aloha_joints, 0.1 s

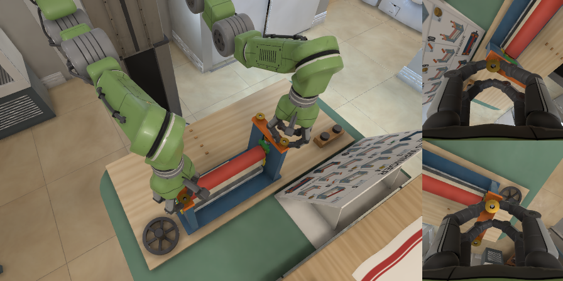R joints -6 20 69 16 131 132 -157, 613 -144 230, 0 0 -100, 41 -91 0, 18, tips 18 -17 146, 18 17 146, -18 5 141, -18 -6 141. L joints -2 30 32 57 104 166 139, 618 179 231, 0 0 -100, -84 -54 0, 18, tips 19 17 146, 18 -16 145, -18 -5 141, -18 5 141. Torso joints 838. Base. Camera 851 -181 800, -48 26 -83, 51 86 -3
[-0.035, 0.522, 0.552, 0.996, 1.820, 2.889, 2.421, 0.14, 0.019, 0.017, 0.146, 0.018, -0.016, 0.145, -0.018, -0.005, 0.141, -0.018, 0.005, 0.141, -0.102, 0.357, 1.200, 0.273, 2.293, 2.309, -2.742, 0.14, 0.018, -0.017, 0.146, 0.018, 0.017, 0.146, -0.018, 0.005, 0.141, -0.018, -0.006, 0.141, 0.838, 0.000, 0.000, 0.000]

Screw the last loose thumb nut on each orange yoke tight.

[-0.035, 0.523, 0.552, 0.996, 1.821, 2.889, 2.419, 0.02, 0.019, -0.005, 0.135, 0.018, 0.015, 0.129, -0.018, 0.012, 0.132, -0.018, -0.012, 0.132, -0.101, 0.364, 1.194, 0.270, 2.294, 2.308, -2.742, 0.02, 0.019, 0.003, 0.136, 0.018, -0.014, 0.129, -0.018, -0.013, 0.132, -0.018, 0.011, 0.132, 0.838, 0.000, 0.000, 0.000]
